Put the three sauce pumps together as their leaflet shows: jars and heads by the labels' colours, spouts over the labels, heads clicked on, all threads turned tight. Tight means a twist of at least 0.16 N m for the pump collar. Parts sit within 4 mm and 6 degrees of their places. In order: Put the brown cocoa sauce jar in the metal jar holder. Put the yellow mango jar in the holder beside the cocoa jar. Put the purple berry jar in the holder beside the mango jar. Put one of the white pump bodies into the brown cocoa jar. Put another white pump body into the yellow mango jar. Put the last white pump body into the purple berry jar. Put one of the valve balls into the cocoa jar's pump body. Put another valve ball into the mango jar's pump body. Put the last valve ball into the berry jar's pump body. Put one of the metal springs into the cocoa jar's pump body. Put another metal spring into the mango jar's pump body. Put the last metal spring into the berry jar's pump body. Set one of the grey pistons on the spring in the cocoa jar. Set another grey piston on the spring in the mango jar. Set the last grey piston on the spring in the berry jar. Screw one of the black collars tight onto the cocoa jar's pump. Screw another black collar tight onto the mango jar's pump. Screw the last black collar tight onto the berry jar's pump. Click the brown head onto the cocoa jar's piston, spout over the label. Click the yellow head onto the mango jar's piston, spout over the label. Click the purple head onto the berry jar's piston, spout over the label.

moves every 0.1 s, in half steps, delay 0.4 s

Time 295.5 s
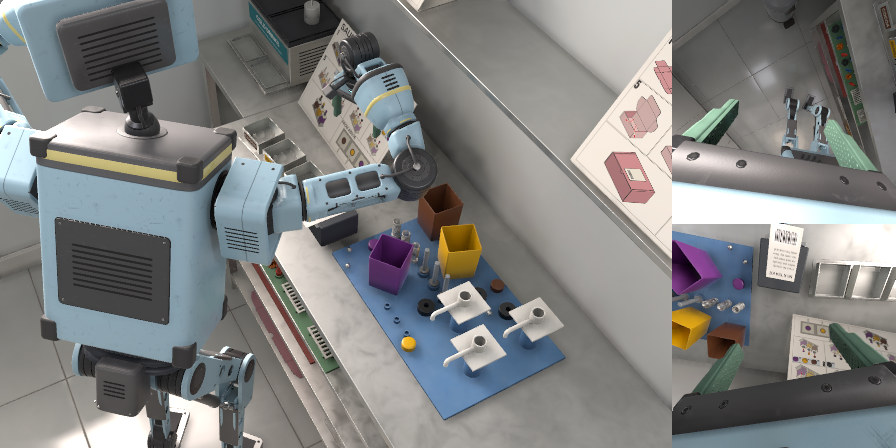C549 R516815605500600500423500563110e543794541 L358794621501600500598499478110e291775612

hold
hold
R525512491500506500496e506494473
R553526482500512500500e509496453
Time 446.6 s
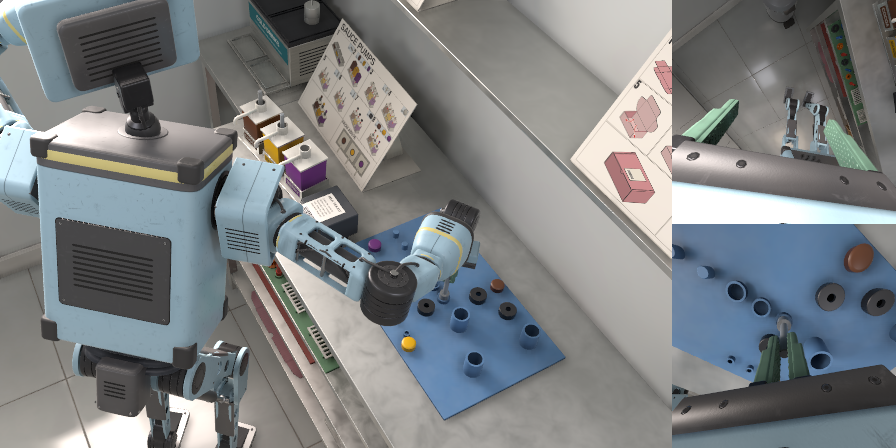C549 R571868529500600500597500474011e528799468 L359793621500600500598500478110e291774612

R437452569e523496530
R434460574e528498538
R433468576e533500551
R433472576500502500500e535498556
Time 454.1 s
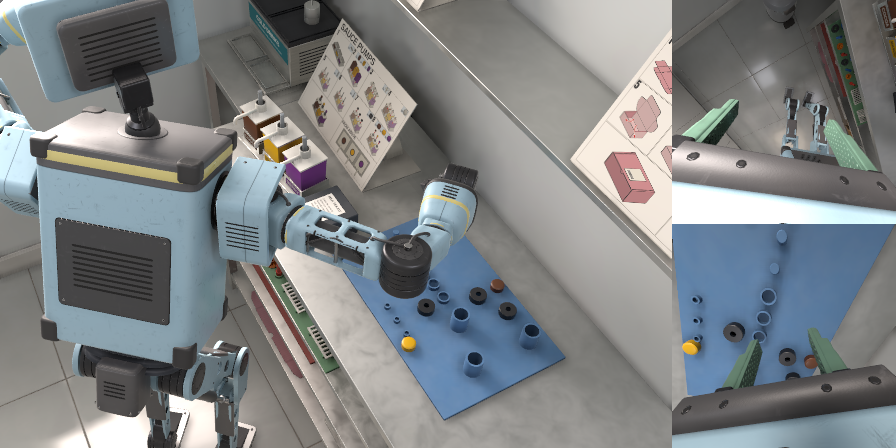C549 R573861546500600500551500586060e536795480 L358793621500600500598500478110e291774612

R522550481501490498500e507516512
R508528496e504504508
R501508498e504498505
hold
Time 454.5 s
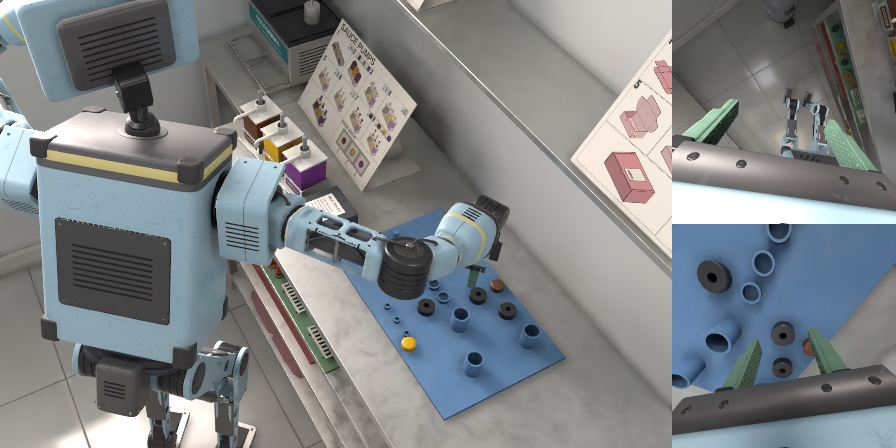C549 R589873532500600500532500595060e536796481 L358793621500600500598500478110e291774612

hold
R498520503500498500500
R497540505499496502500
R499542504497496501500
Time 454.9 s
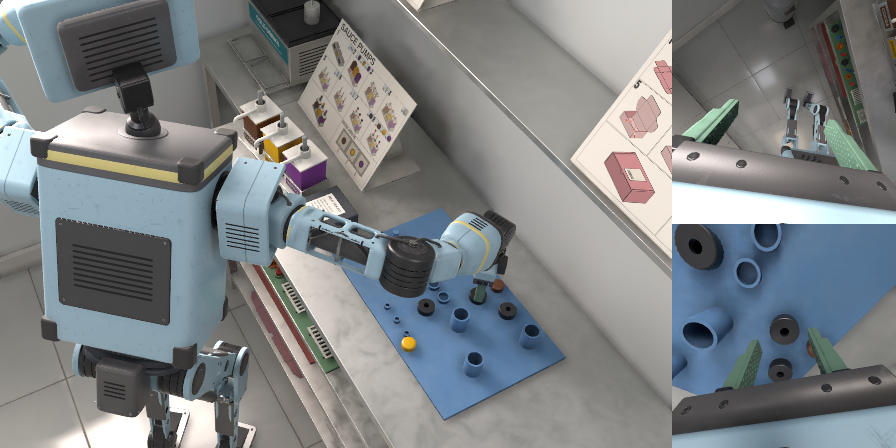C549 R592879530500600500527500596060e537797483 L358793621500600500598500478110e291774612

R501532503
R500518500
hold
hold
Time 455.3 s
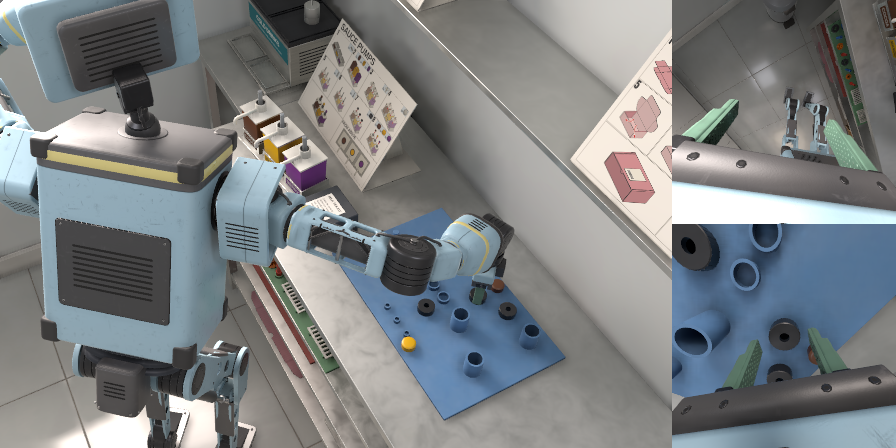C549 R591884530500600500526500597060e538798485 L358793621500600500598500478110e291774612

R500500500500500500460
R500500500500500500460
R500500500500500500460
R500500500500500500460
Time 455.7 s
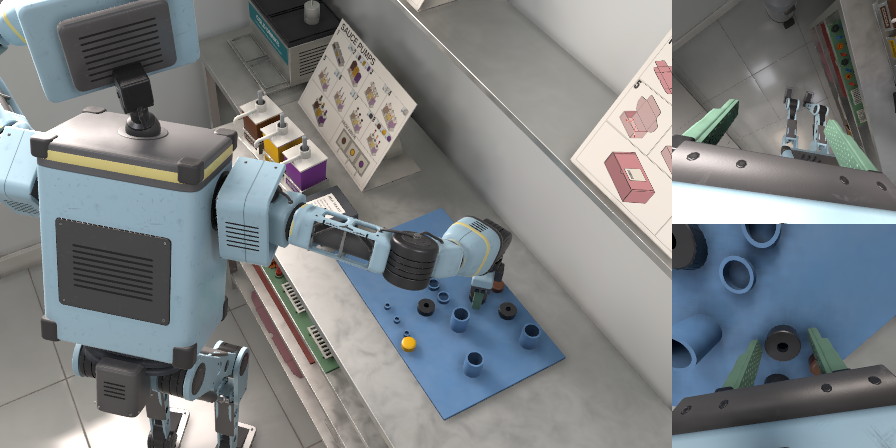C549 R592888530500600499525501597060e539798487 L358793621500600500598500478110e291774612

R500500500500500500490
R500500500500500500490
R500500500500500500490
hold
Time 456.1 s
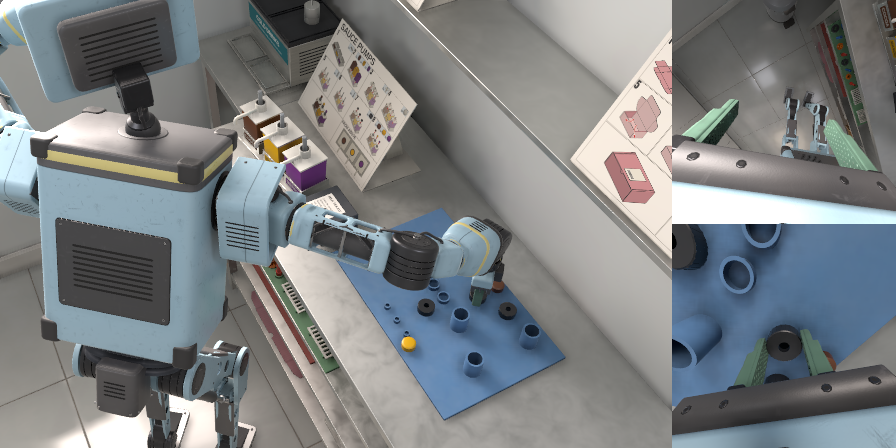C549 R592888530500600499525501597042e539798487 L358793621500600500598500478110e291774612

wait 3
R498472503
R492442509500496500500e486498471
R473428526500490500500e486496471
R456428545502484501500
R444436559500478500500
R436448568500474500500
R430458573501472503500
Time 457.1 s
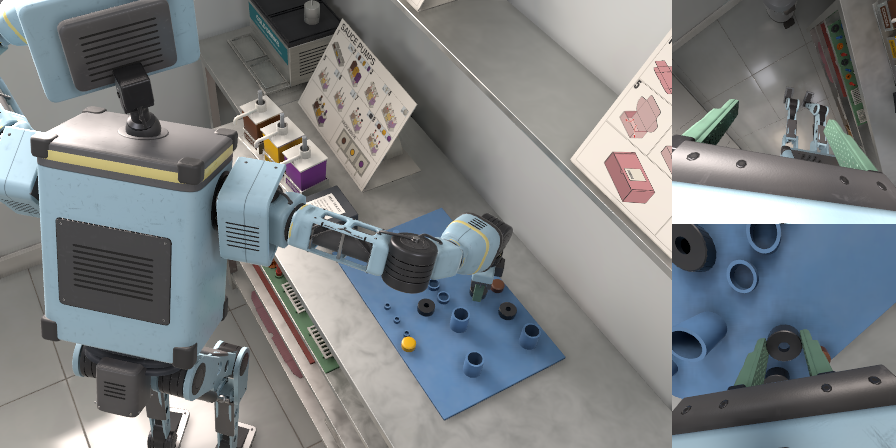C549 R591882531500600499524501597041e538798484 L359793621500600500598500478110e291774612

R426466576501472503500e512504522
R425470577499470502500e514506529
R425474577500470500500e518506538
R423476576502470501500
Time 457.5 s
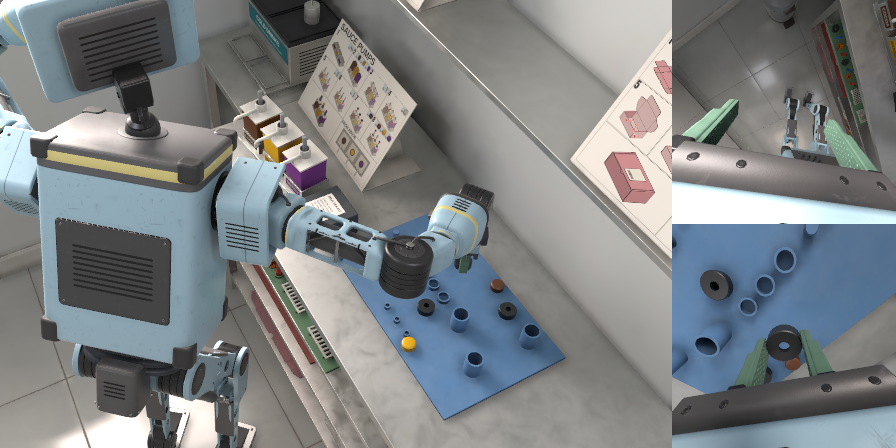C549 R579868543501600500508500600041e537796481 L358793621500600500598500478110e291774612

R425474577501470503500
R425476577499470502500
R425476577500472500500
R423476576502472501500
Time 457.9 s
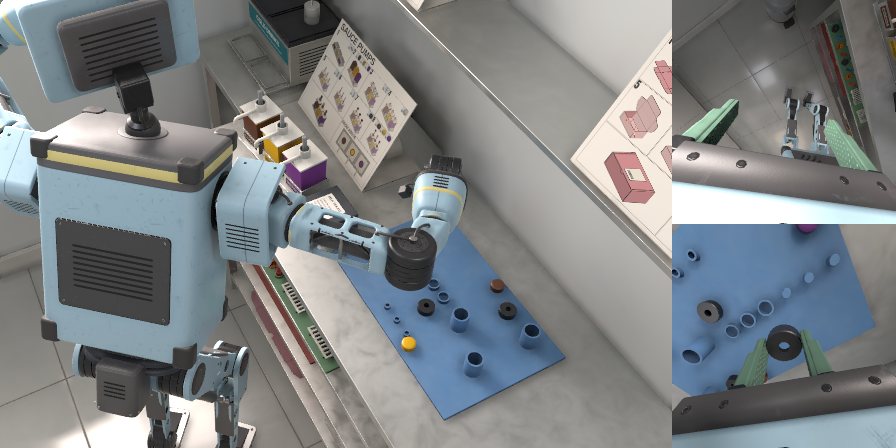C549 R562861559501600499486501599041e540796487 L358793621500600500598500478110e291774612

R423474576502470501500
R426474576500470500500
R425474577500470500500
R425476577499470502500
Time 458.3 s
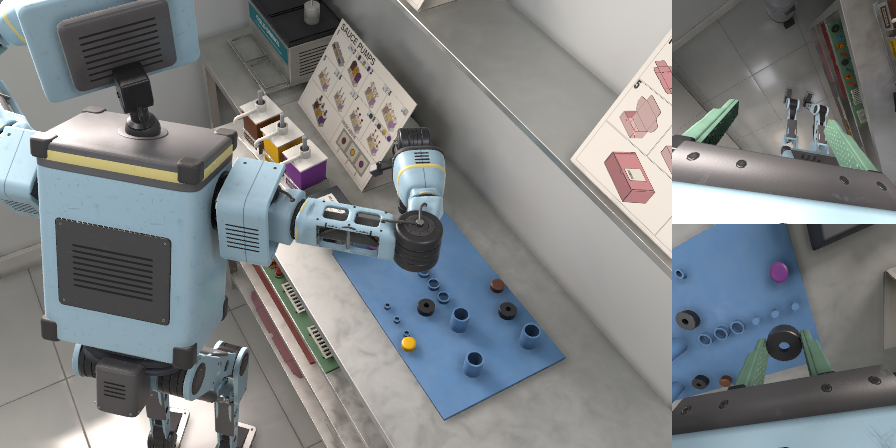C549 R546855576501600499464501593041e544797500 L358793621500600500598500478110e291774612

R425476577501470503500e496492596
R425476577502470501500
R425474577501470498500
R423476576500472500500
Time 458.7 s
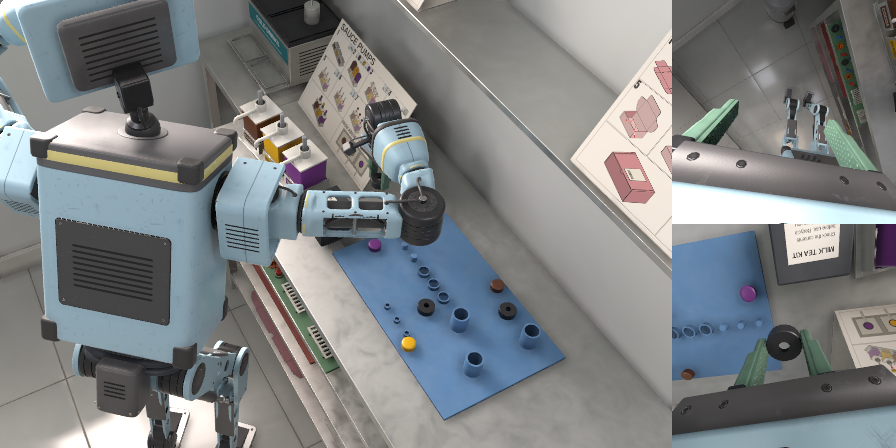C549 R529850593501600500444501583041e546798519 L358793621500600500598500478110e291774612

R426474576500472500500
R426474576502470501500e461484594
R425474577502470501500
R425474577500470500500
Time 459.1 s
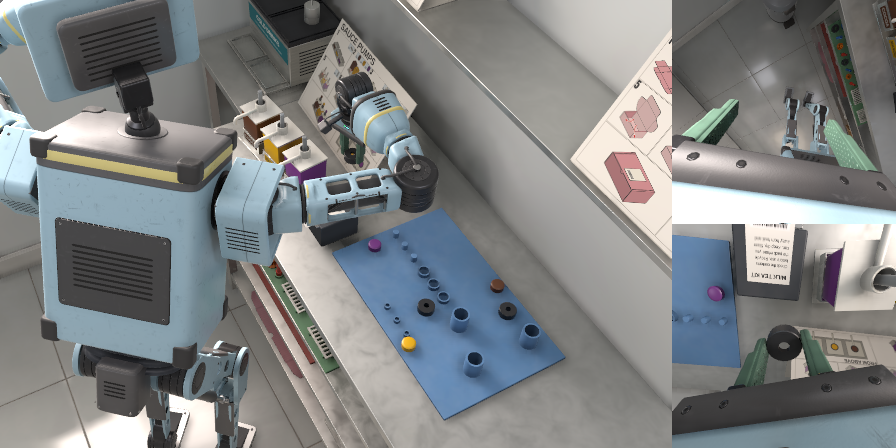C549 R512844610500600500426501567041e544797541 L358793621500600500598500478110e291774612

R424478575500470500500
R425476577503470499500
R425474577503472499500
R425474577500472500500
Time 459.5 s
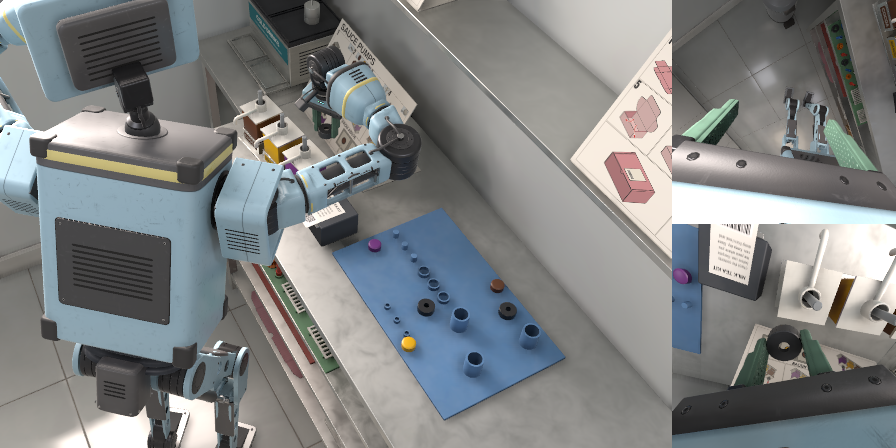C549 R495838626500600500413500549041e535794562 L359793621500600500598500478110e291774612

R425478577500470500500
R425486577503470499500
R425492577503470499500
R429504571501472498500
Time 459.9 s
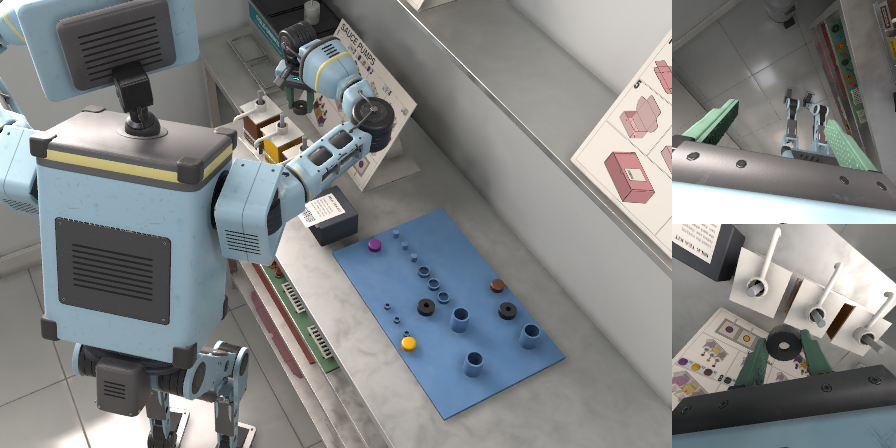C549 R478833643500600500404500529041e520791580 L359793621500600500598500478110e291774612

R439518563501476498500
R460532543502484501500
R480538523502490501500
R496526509
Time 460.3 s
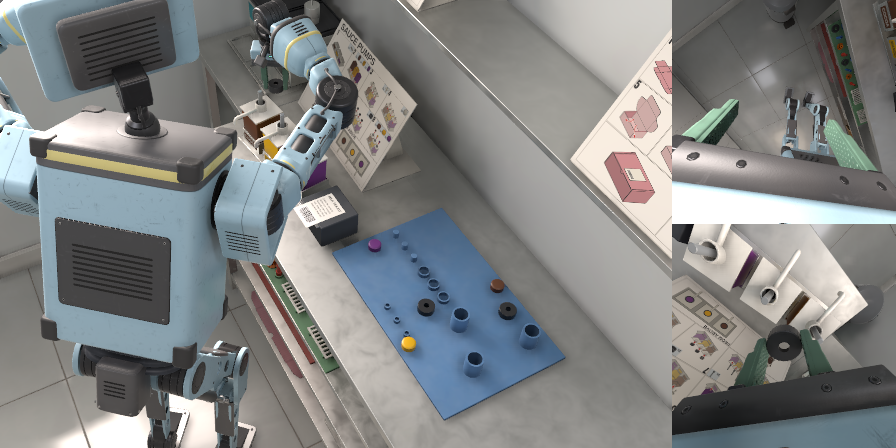C549 R461829660500600499400500506041e499789595 L358793621500600500598500478110e291774612

R501510503
hold
hold
R498520499500500500504
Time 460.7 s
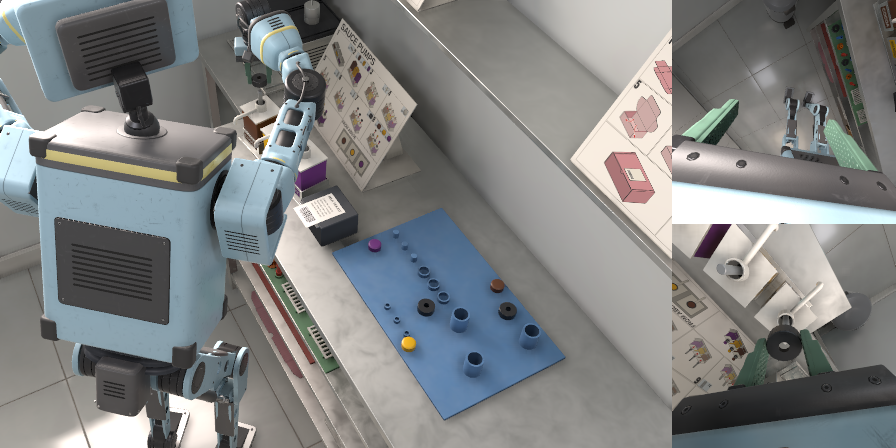C549 R451835669500600499400500493041e484791601 L358793621500600500598500478110e291774612

R498540499501500498500
R498540499
R500528500500500500500
R500522500
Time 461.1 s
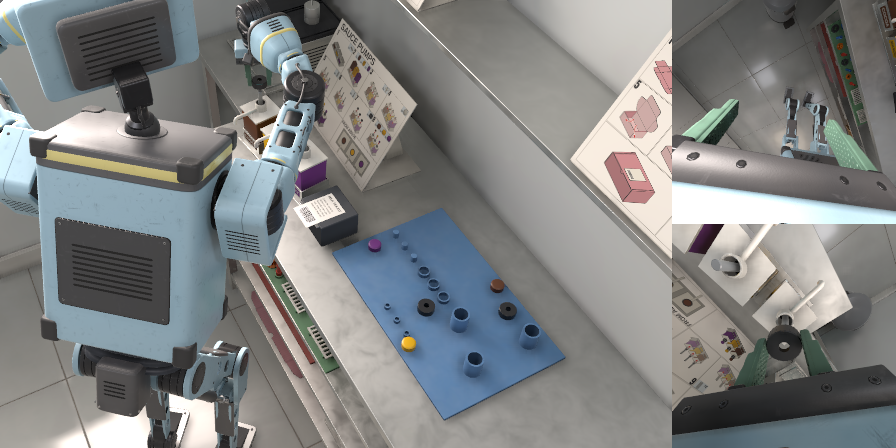C549 R451837670500600500400500492041e484791601 L358793621500600500598500478110e291774611

R500522500
R498524499
R499528497
R499526497
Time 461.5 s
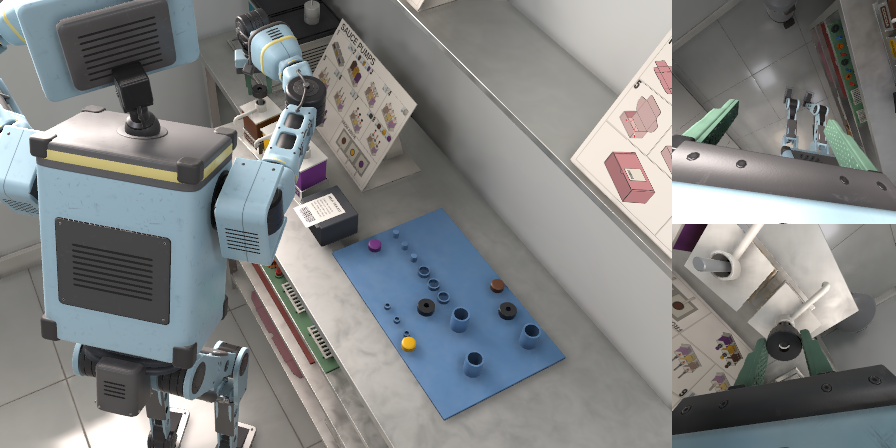C549 R451845669501600500400501492041e485795601 L358793621500600500598500478110e291774612

R501520498
R500516500
R500512500
R498508499
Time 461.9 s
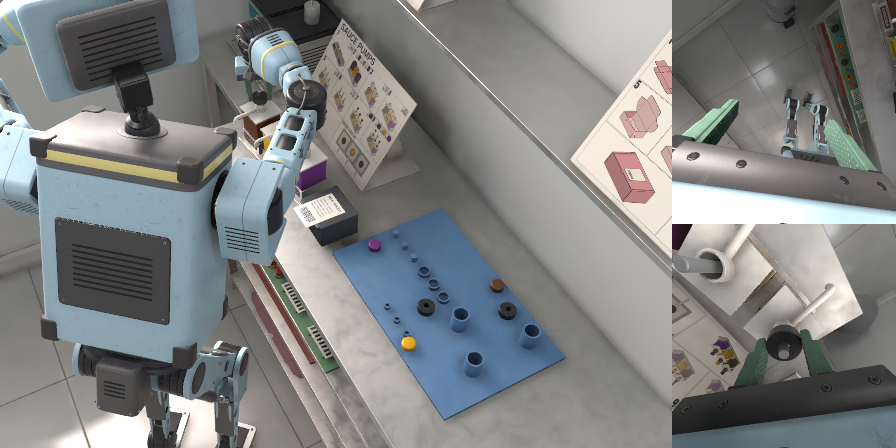C549 R451850669501600500400501492041e485798601 L358793621500600500598500478110e291774612

hold
hold
R500508500500544500500
R500508500500588500500
R500508500502604501500
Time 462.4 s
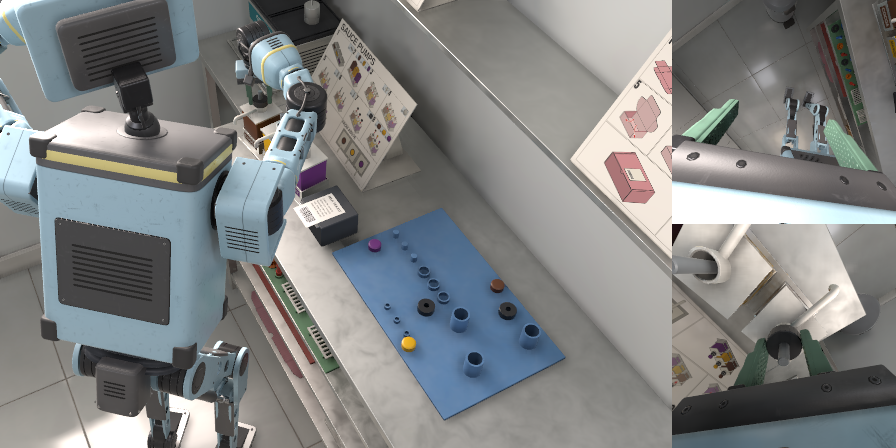C549 R451852669501600500400501492041e485799601 L358793621500600500598500478110e291774611

R500508500502604501500
R500508500502606501500
R500508500502606501500
R501508498503606499500
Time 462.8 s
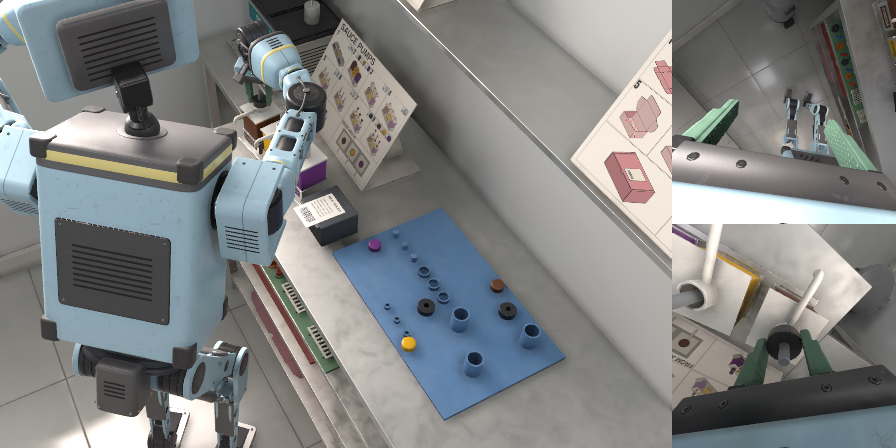C549 R451852669501600500406501533041e485800601 L358793621500600500598500478110e291774612

R501506498503606499500e507498500
R501506498502606501500
R500506500502604501500
R500506500500606500500
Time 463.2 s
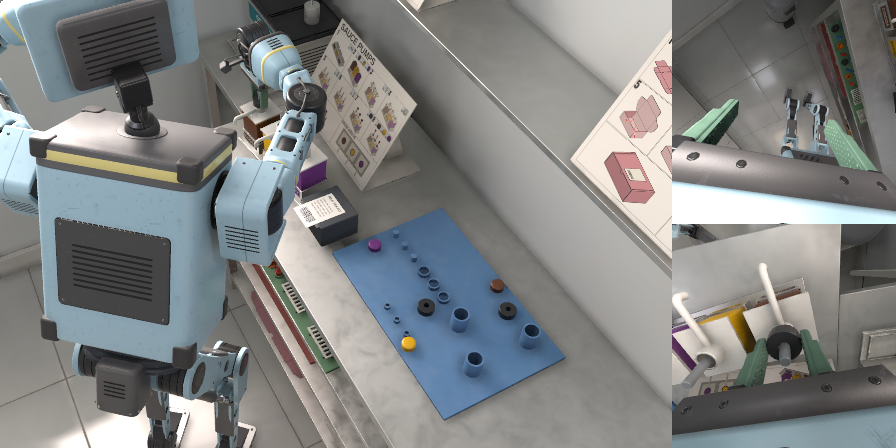C549 R451853669501600500457500590041e485800601 L358793621500600500598500478110e291774612

R500506500503606499500
R499506497503606499500
R501506498503606499500
R500506500500604500500
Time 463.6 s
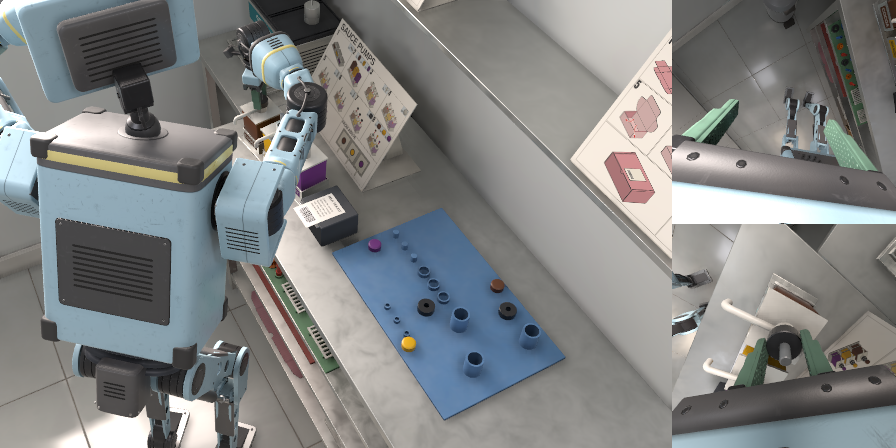C549 R451853669501600500534500594041e485800601 L358793621500600500598500478110e291774612

R500506500500604500500
R499504497501606498500
R499504497501606498500
R498504499501606498500
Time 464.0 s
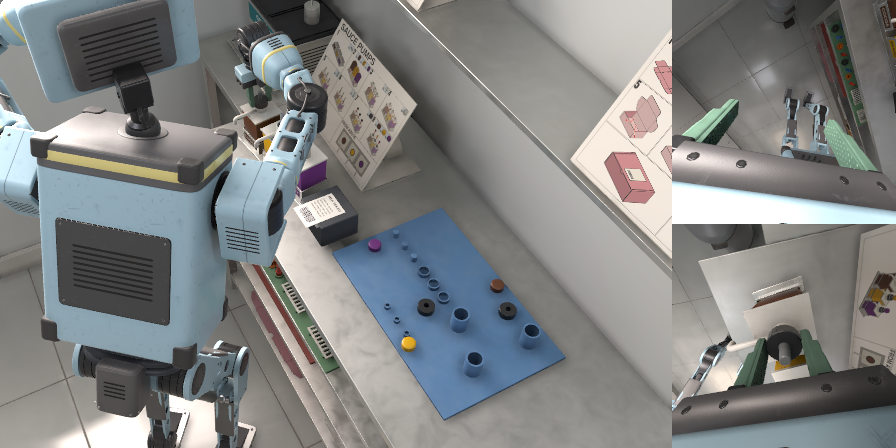C549 R451853669500600500591500542041e485800601 L358793621500600500598500478110e291774612

R498504499501606498500
R498504499503606499500
R500504500502606501500
R500504500500604500500
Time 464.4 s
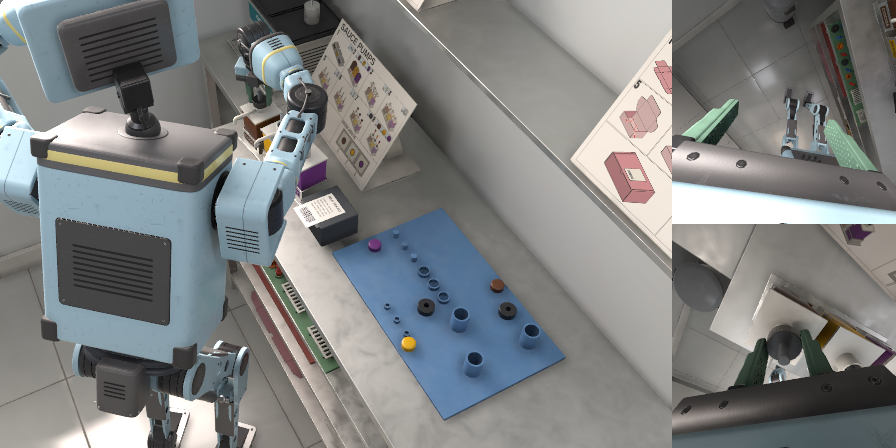C549 R451853669500600500594500465041e485801601 L358793621500600500598500478110e291774612

R498504499500604500500
R497504501501606498500
R497504501501606498500
R498502499502606501500
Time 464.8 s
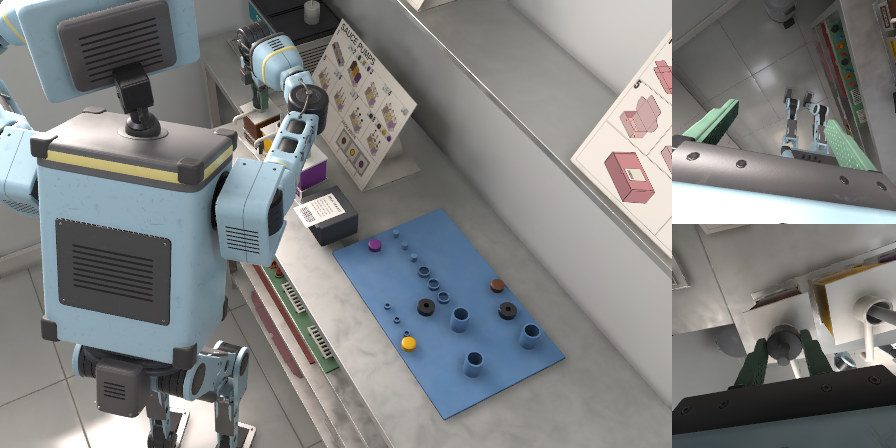C549 R451853669500600500541500409041e486801601 L359793621500600500598500478110e291774612

R498502499502598501500
R500502500502562501500
hold
hold
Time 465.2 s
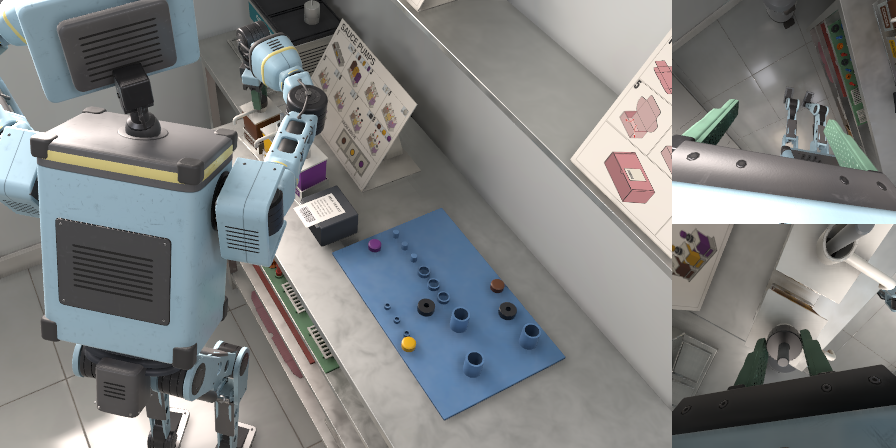C549 R451853669501600500464500407041e485802601 L358793621500600500598500478110e291774612

hold
R499502502500500500510
R499502502500500500509
hold
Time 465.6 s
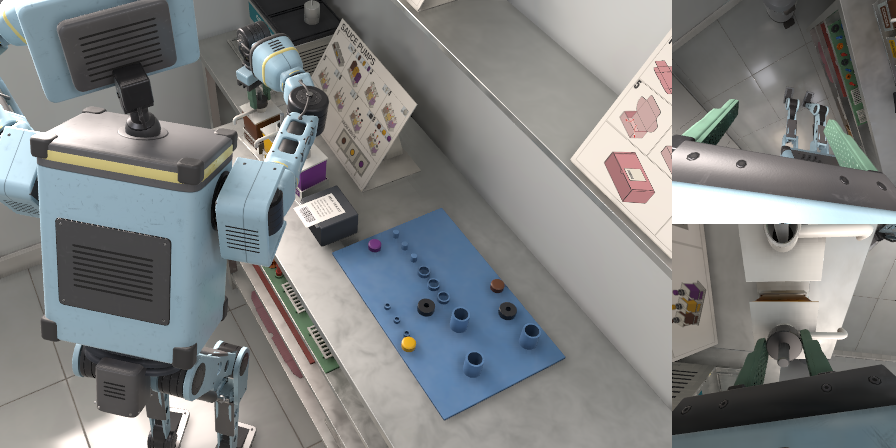C549 R451853669500600500432500427041e485802601 L358793621500600500598500478110e291774612

R500500500501500498500
R501500498501476498500
R500500500498432499500
R500500500497404501500
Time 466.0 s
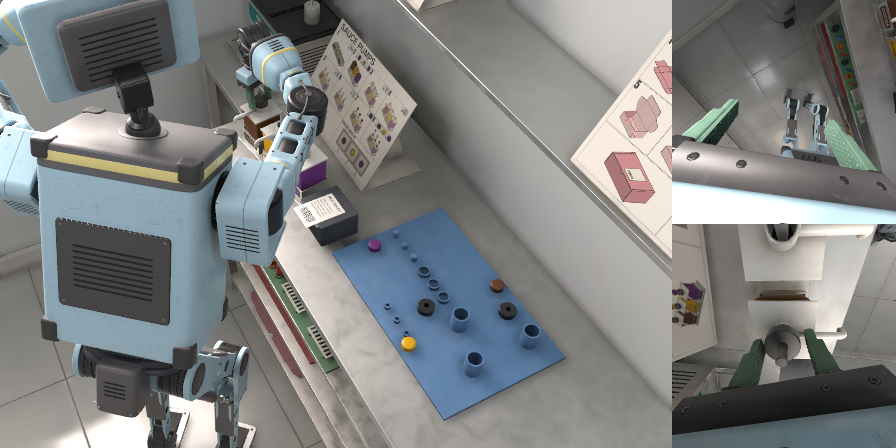C549 R451853669500600500432500427050e485802601 L358793621500600500598500478110e291774612

R500500500497396501500
R500500500499394502500
R500500500499392502500
R500500500498392499500
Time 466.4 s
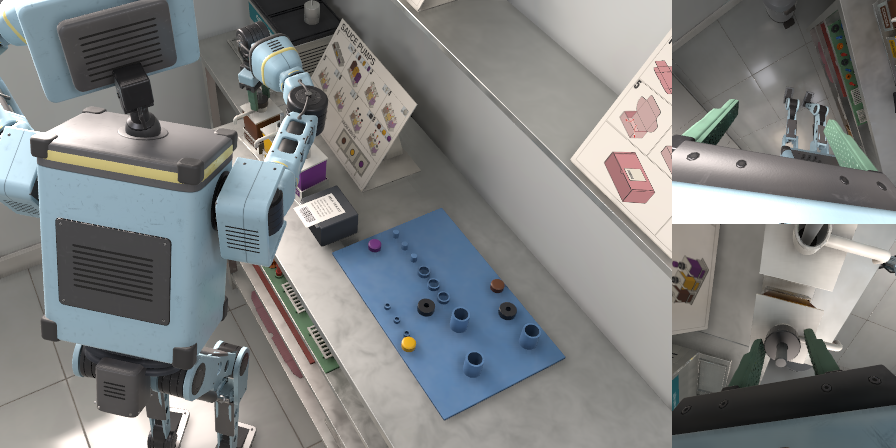C549 R451853669501600500460500408050e485802601 L358793621500600500598500478110e291774612

R500500500498394499500
R500500500498394499500
R500500500499394502500
R500500500499394502500
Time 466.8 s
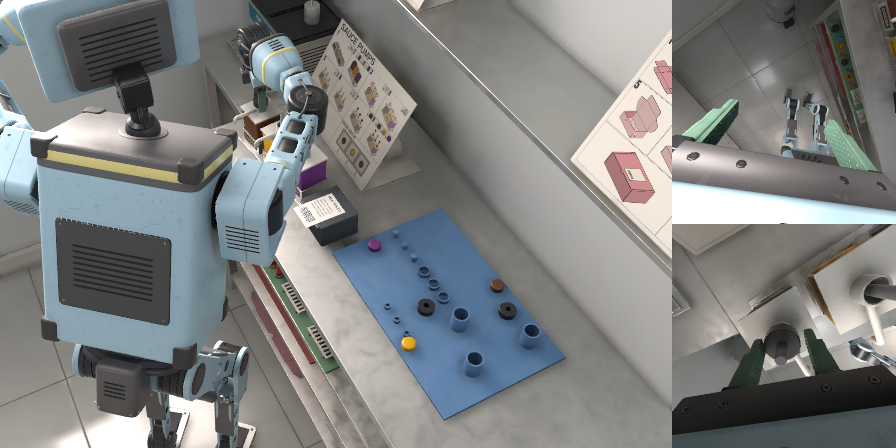C549 R451853669500600500539500408050e485802601 L358793621500600500598500478110e291774612

R500500500497394501500
R500498500498394499500
R499500502500394500500
R502500501499392502500
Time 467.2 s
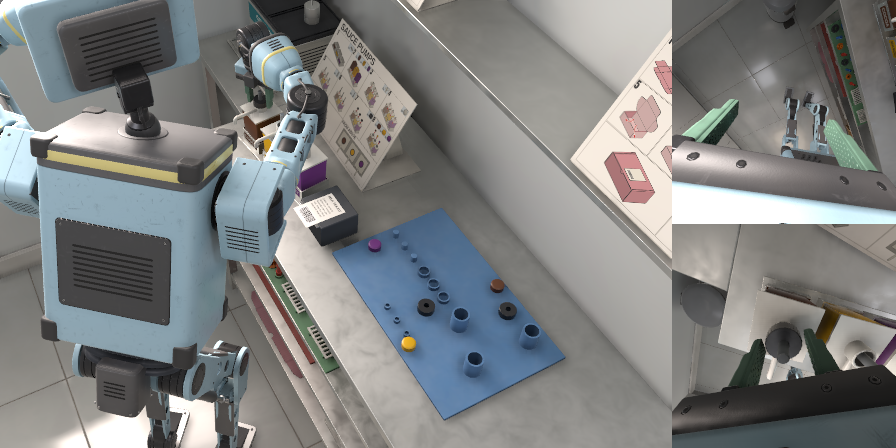C549 R451853669500600500593499464050e485801601 L358793621500600500598500478110e291774612

R500500500497392501500
R500500500498394499500
R500502500498394499500
R500500500497394501500
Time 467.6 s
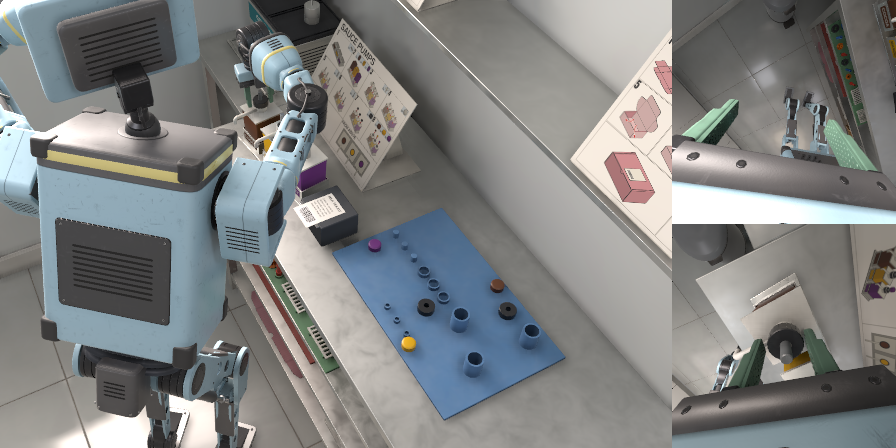C549 R451853669501600500591499542050e485801601 L358793621500600500598500478110e291774612

R500500500497394501500
R500500500497394501500
R500500500497394501500
R500500500500418500500
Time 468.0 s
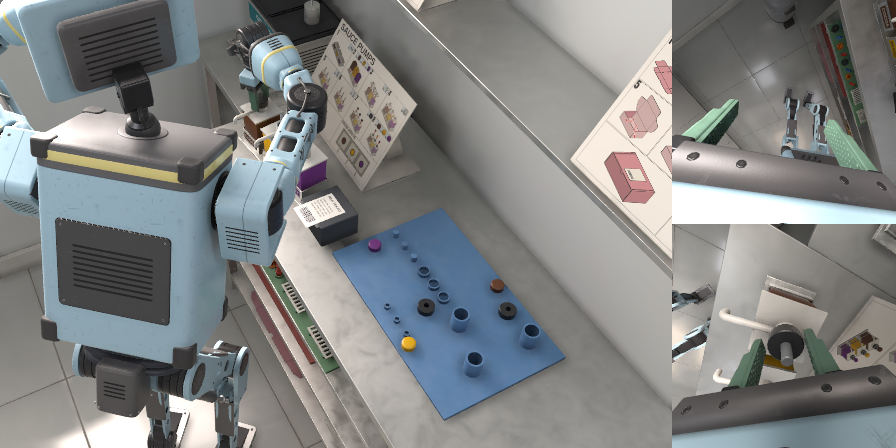C549 R451853669501600500532500595050e485800601 L358793621500600500598500478110e291774612

R500500500500460500500
hold
hold
R500500500500500500485
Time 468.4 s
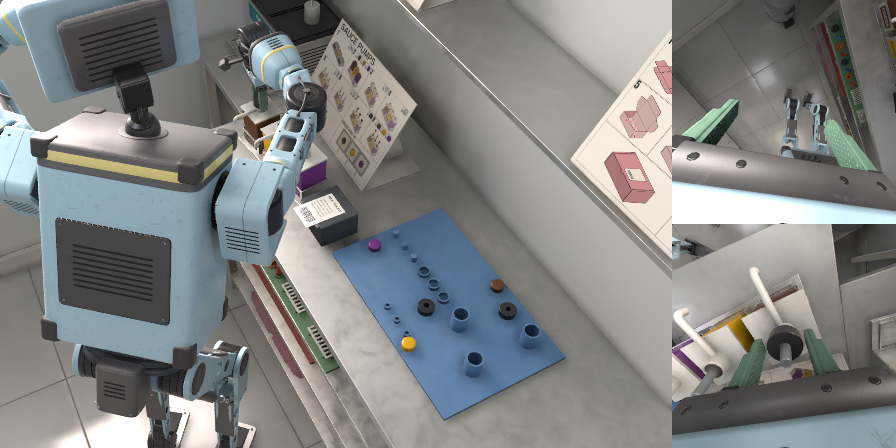C549 R451853669501600500456501590050e485800601 L358793621500600500598500478110e291774612

hold
hold
hold
R500500500500526500500
R500500500502570501500
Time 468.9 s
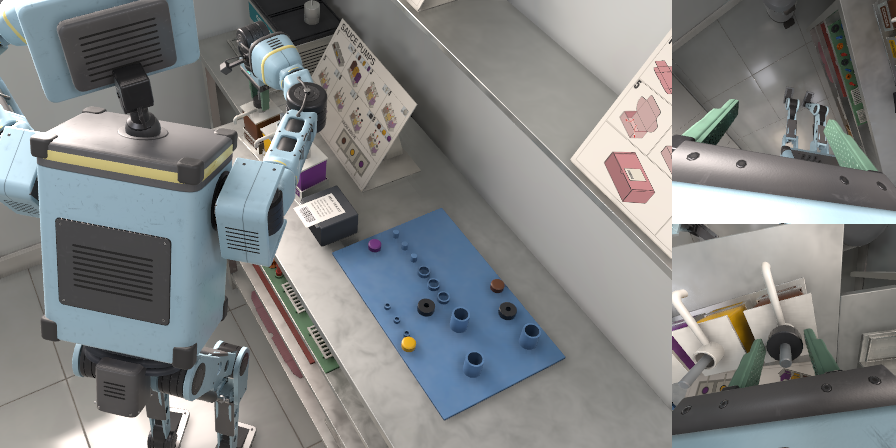C549 R451853669501600500447501585050e485800601 L358793621500600500598500478110e291774612

R500500500503600499500
R500500500503608499500
R498502499503608499500
R500502500503610499500
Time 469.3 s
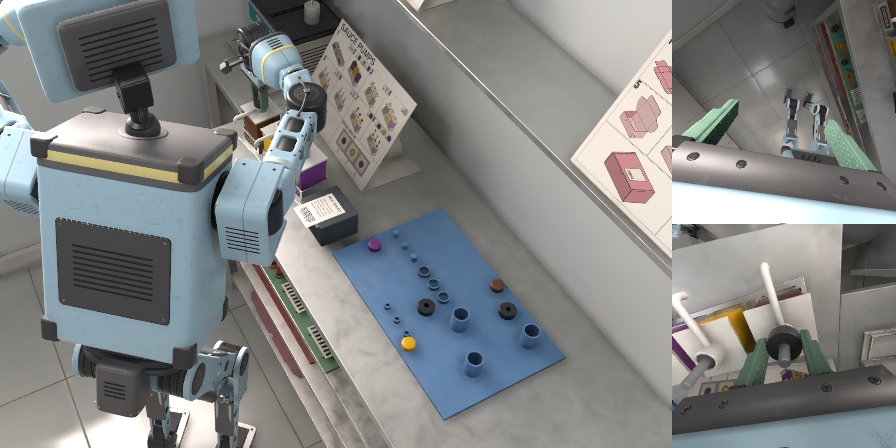C549 R451853669501600500453501588040e485800601 L358793621500600500598500478110e291774612

R500502500503610499500
R500502500503610499500
R500502500503610499500
R500502500503610499500
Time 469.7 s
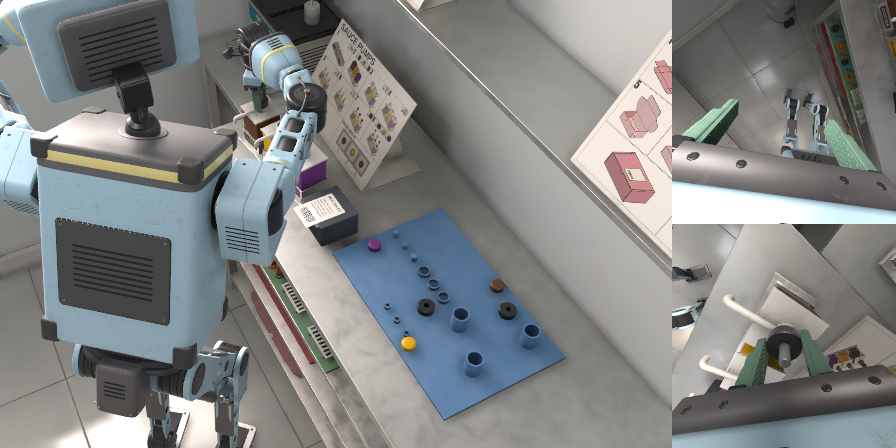C549 R451853669501600500529500596040e485800601 L358793621500600500598500478110e291774612

R501502498503608499500
R501502498503608499500
R501502498501610498500
R500502500500610500500
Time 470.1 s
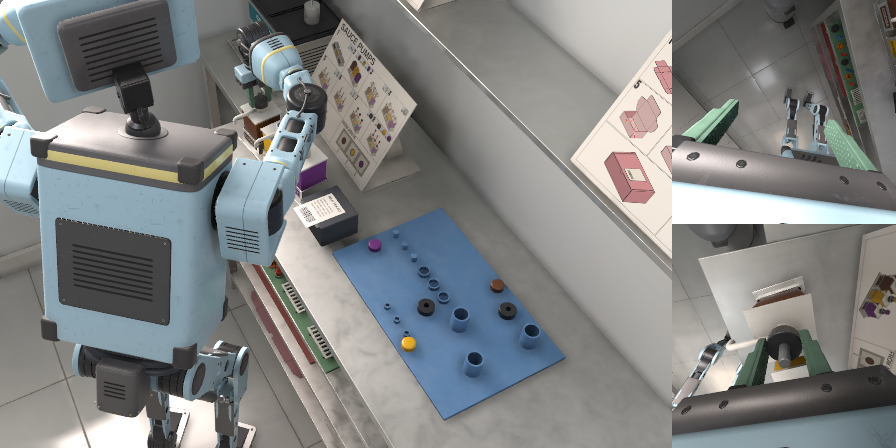C549 R451853669501600500591500542040e485801601 L358793621500600500598500478110e291774612

R500502500500610500500
R500502500501610498500e497494501
R498502499501610498500
R500502500501610498500
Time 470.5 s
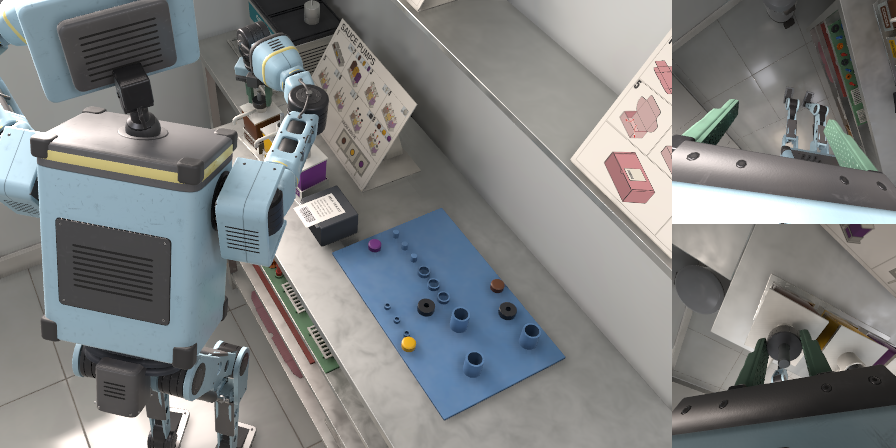C549 R451853669500600500593500462040e486801601 L358793621500600500598500478110e291774612

R500504500500610500500
R498504499500610500500
R498502499500610500500
R498502499500608500500
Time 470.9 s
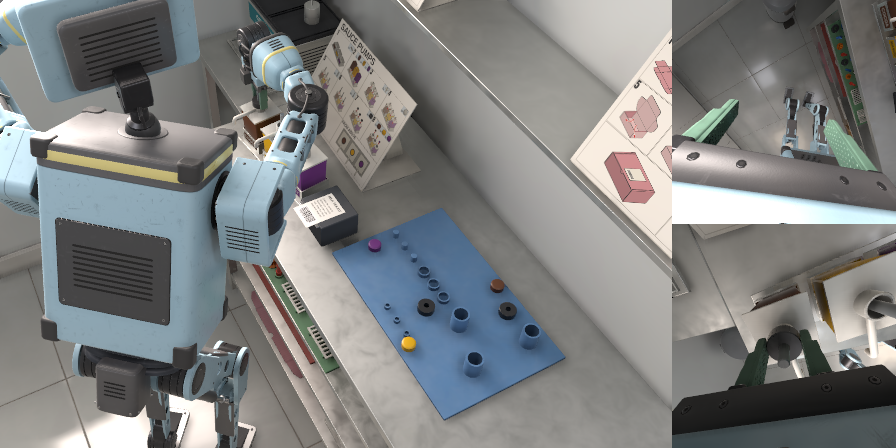C549 R451853669500600501534500406040e486801601 L359793621500600500598500478110e291774612

R498502499500584500500
R498502499500542500500
hold
hold
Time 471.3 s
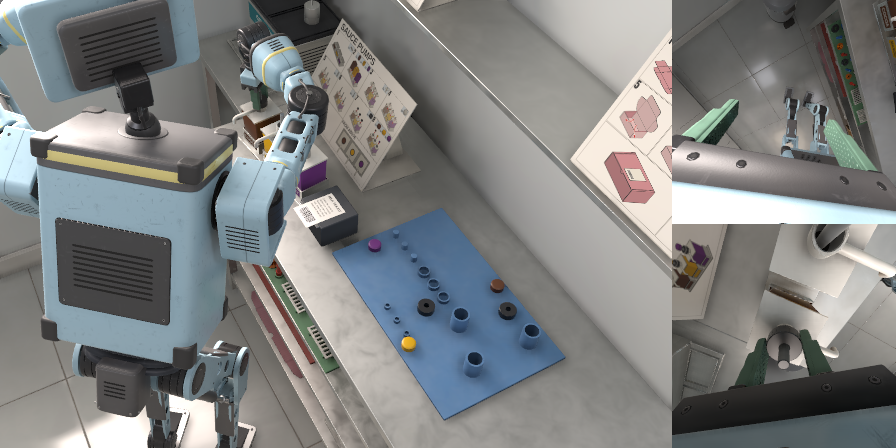C549 R451853669501600501453501412040e486801601 L359793621500600500598500478110e291774612

R498502499497500501510
hold
hold
hold
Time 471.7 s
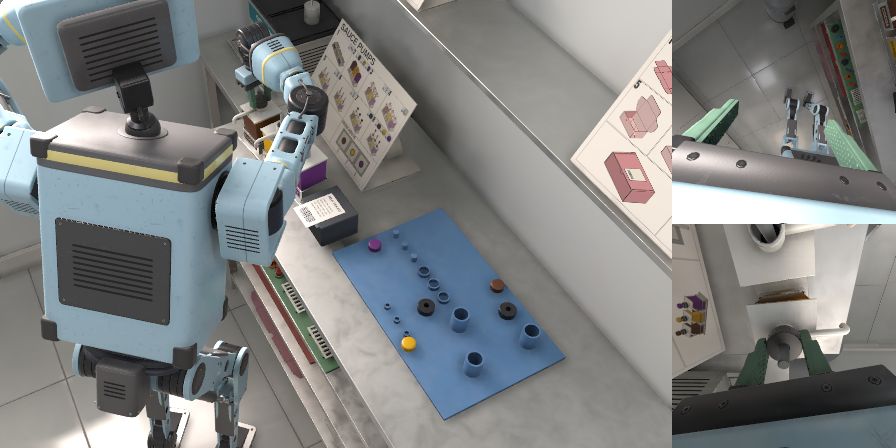C549 R451853669501600501423501436040e485802601 L358793621500600500598500478110e291774612

R500498500500492500500
R500500500500456500500
R500500500500418500500
R502500501497402501500
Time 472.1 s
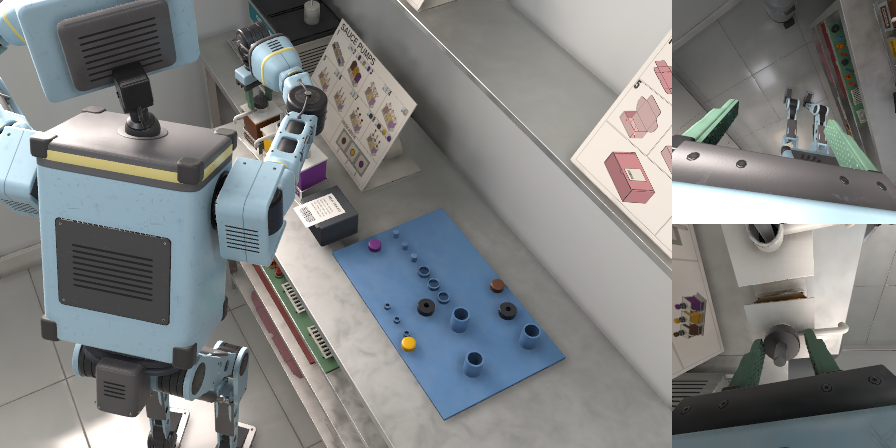C549 R451854669501600500423500436050e485802601 L358793621500600500598500478110e291774612

R502500501497400501500
R500500500500398500500
R500500500500398500500
R500500500498400499500
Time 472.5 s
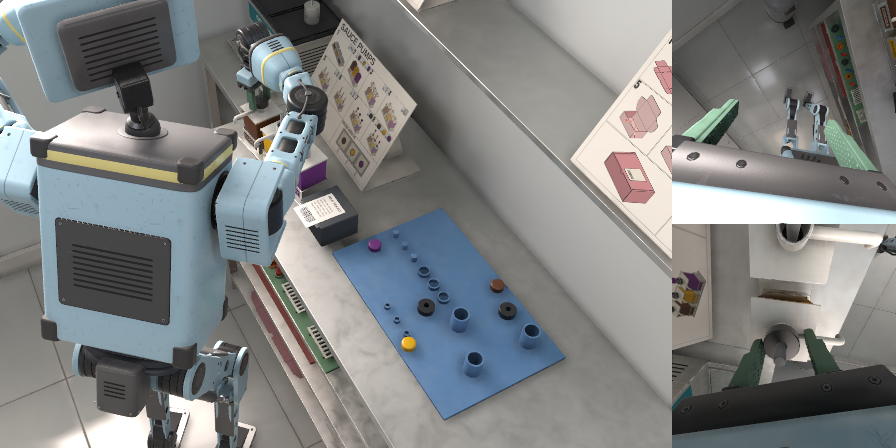C549 R451854669501600500448501415050e485802601 L358793621500600500598500478110e291774612

R500500500497400501500
R500500500497398501500
R500500500498398499500
R500500500500398500500
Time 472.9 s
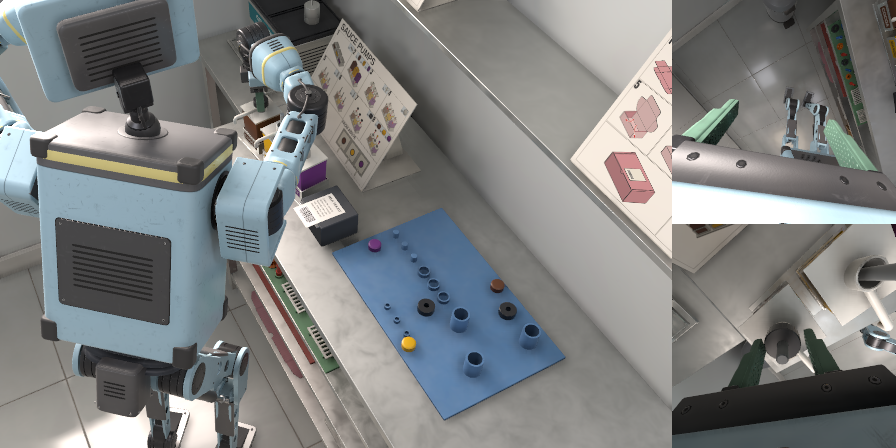C549 R451853669501600500522500402050e485801601 L358793621500600500598500478110e291774612

R500498500499398502500
R500500500497398501500
R500500500498400499500
R500500500498400499500
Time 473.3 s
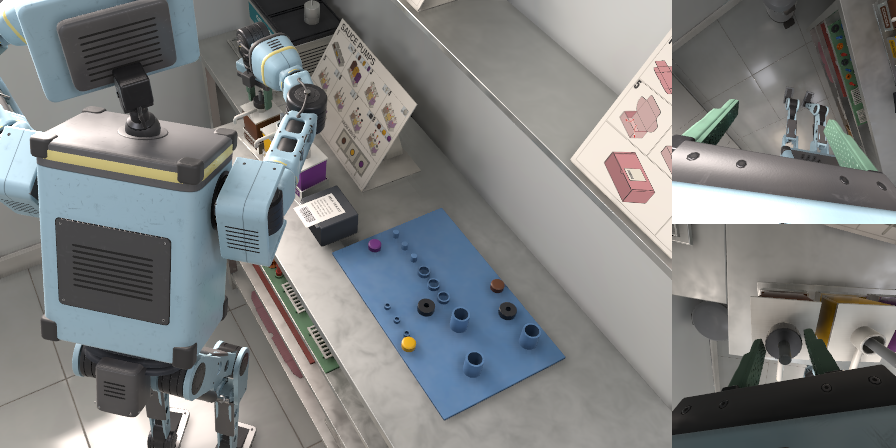C549 R451854669501600500583499445050e485801601 L358793621500600500598500478110e291774612

R502500501497398501500
R500500500497398501500
R500500500499398502500
R500500500499398502500
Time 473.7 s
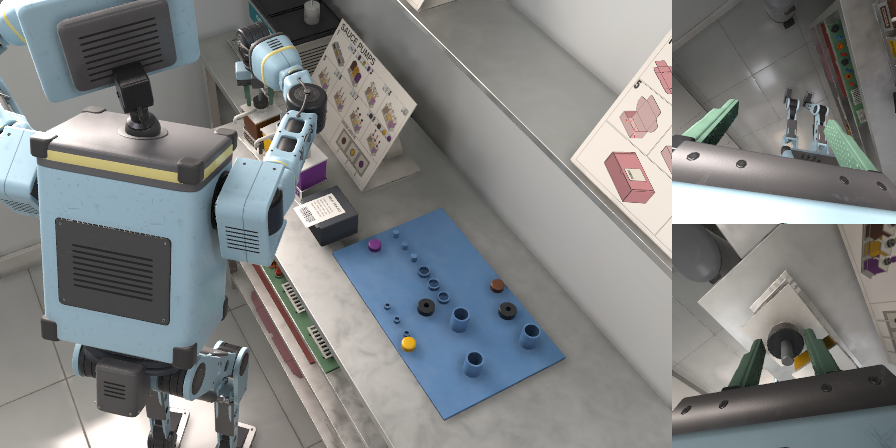C549 R451853669501600500598499518050e485800601 L358793621500600500598500478110e291774612

R500500500498400499500
R500500500498400499500
R500500500497398501500
R500500500497398501500
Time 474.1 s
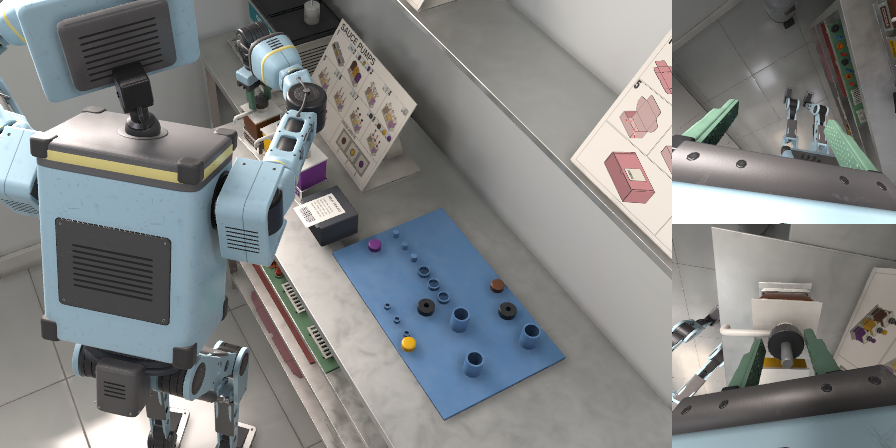C549 R451853669501600500558500582050e485800601 L358793621500600500598500478110e291774612

R500500500499406502500
R500502500500442500500
R500502500500480500500
hold
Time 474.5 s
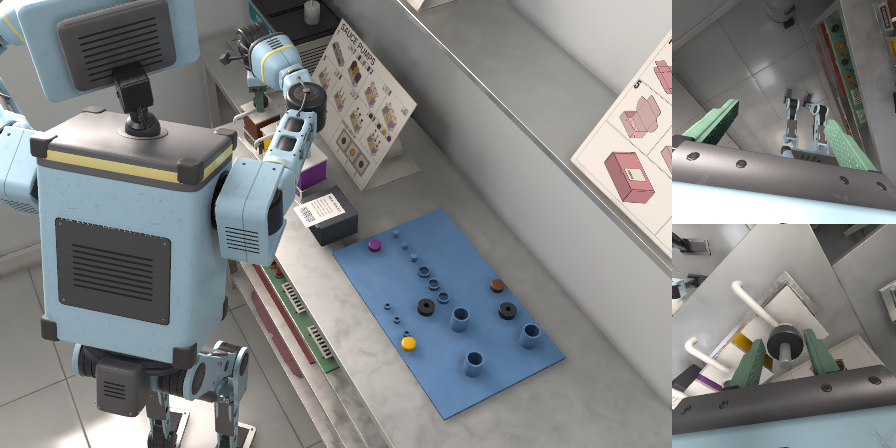C549 R451853669501600500485500599050e485800601 L358793621500600500598500478110e291774612

R500500500500500500485
hold
hold
hold
